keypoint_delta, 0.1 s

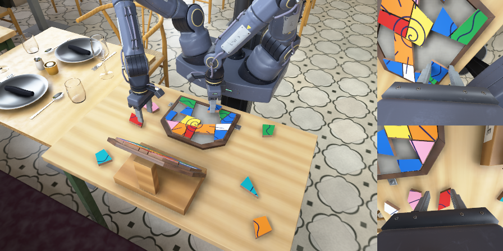R -173 738 765, 0 100 0, -47 0 -88, 52. L 89 740 817, 0 100 0, -3 0 100, 43. Base. Camera 789, 0 72 69, 100 1 0

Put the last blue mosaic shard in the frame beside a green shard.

R471511505503499497495499502 L493503507500500490502500510 B500500500
